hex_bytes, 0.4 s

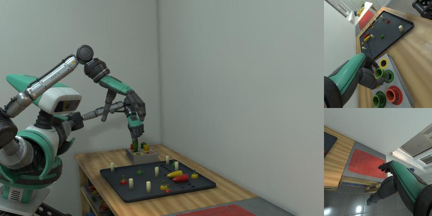R -127 187 1193, 0 100 0, 100 0 3, 96, tips 15 -12 123, 21 106 124, 4 106 125, -13 107 122, -28 104 102. L -166 466 2137, 8 100 4, -38 -1 93, 17, tips 15 -25 124, 15 -70 125, 7 -43 73, -10 -40 65, -21 -40 58. Base. Camera 579, 0 13 99, 100 3 0

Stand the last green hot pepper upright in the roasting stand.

8008008008008008000008008008008008008008008008008008008008008008007FF80596D800800800D7C800800800800800800800800800800800800800800800800800800
